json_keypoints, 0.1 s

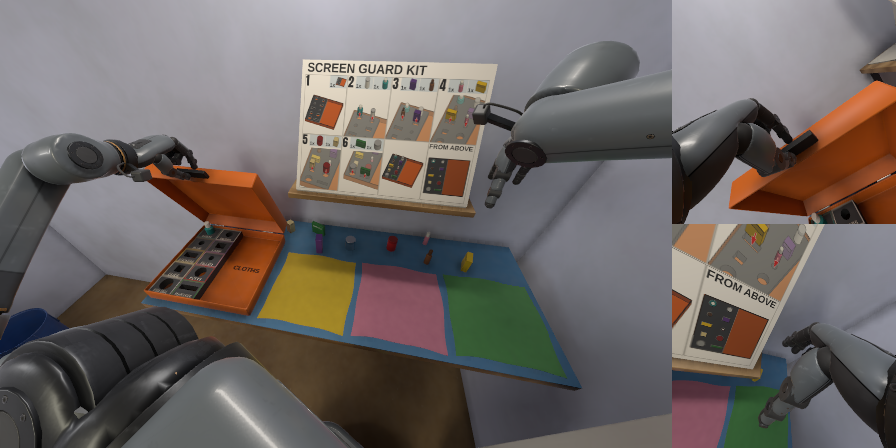R 628 5 377, 0 0 -100, 100 0 0, 96, tips 17 -13 122, 29 106 123, 6 107 125, -18 107 121. L 327 660 348, 45 21 -87, -79 -36 -50, 5, tips 17 -31 124, 25 -61 125, 6 -44 75, -13 -41 66. Base. Head 35 42. Camera 118 48 629, 61 43 -67, 57 -82 0
{"right": {"points": [628.3, 4.5, 497.3, 570.4, 4.5, 377.3, 686.4, 4.5, 377.3], "thumb": [16.9, -12.7, 121.9], "index": [29.1, 105.9, 123.5], "middle": [5.6, 107.0, 124.6], "ring": [-18.0, 106.8, 121.1]}, "left": {"points": [272.7, 634.4, 452.2, 316.7, 655.6, 341.9, 336.7, 664.7, 354.5], "thumb": [16.9, -30.7, 123.8], "index": [24.8, -61.4, 124.9], "middle": [5.6, -43.7, 75.4], "ring": [-13.1, -40.6, 66.3]}, "base": [0.0, 0.0, 0.000], "head": [0.610, 0.733]}

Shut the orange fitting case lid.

{"right": {"points": [628.6, 4.6, 497.0, 570.6, 4.6, 377.0, 686.6, 4.6, 377.0]}, "left": {"points": [259.4, 628.7, 445.6, 306.5, 650.8, 336.7, 325.8, 659.6, 349.7], "thumb": [16.9, -31.1, 123.8], "index": [24.9, -61.4, 125.4], "middle": [5.6, -43.9, 75.8], "ring": [-13.3, -40.6, 66.4]}}
